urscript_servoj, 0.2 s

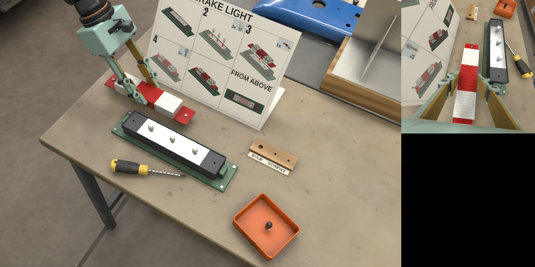R joints -9 50 100 -44 45 -44, 821 -38 61, 0 -50 -87, -100 0 0, 54. Torso joints 148. Camera 286 -509 890, 49 26 -83, 51 -86 3
servoj([-0.1632, 0.8736, 1.7437, -0.7740, 0.7811, -0.7756])
rq_move(177)
set_torso([0.148])

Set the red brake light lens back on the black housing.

servoj([-0.1516, 0.8304, 1.7652, -0.7656, 0.7949, -0.8032])
rq_move(185)
